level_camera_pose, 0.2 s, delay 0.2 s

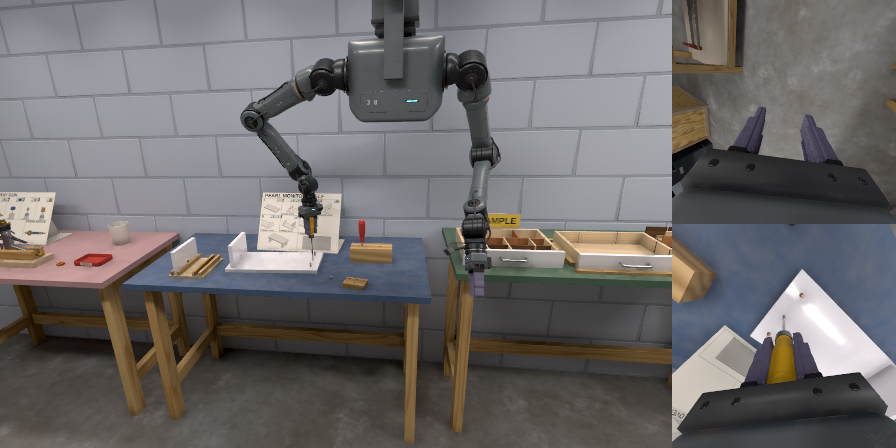R -133 586 1644, 0 100 0, -71 0 -70, 27. L 424 616 1096, -7 86 -50, 9 50 86, 50. Base. Camera 748, -1 32 95, 100 4 0
R467646661500600500429500430027 L606654524493586450509550586050 B500500500

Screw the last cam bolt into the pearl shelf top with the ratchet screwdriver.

R467648661500600500401500488000
